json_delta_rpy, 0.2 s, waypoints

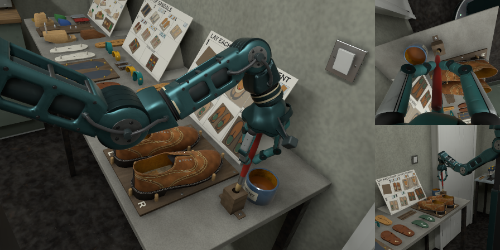R 28 -563 1073, 4 7 -100, 65 75 8, 9, tips 0 -13 151, 11 6 151, -12 7 152. Base. Camera -347 -168 1521, 70 -41 -59, -45 -89 9

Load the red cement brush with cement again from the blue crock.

{"arm": {"position": {"x": 4.4, "y": -13.4, "z": 15.0}, "rotation": {"roll": -5.9, "pitch": 0.9, "yaw": -3.5}, "grip": 0.11, "thumb": {"thumb_x": 0.0, "thumb_y": 23.2, "thumb_z": -14.7}, "index": {"index_x": -27.9, "index_y": -15.9, "index_z": -21.9}, "middle": {"middle_x": 28.9, "middle_y": -16.9, "middle_z": -22.5}}, "base": {"forward": -0.3, "left": 0.0, "turn_left": 0.0}}
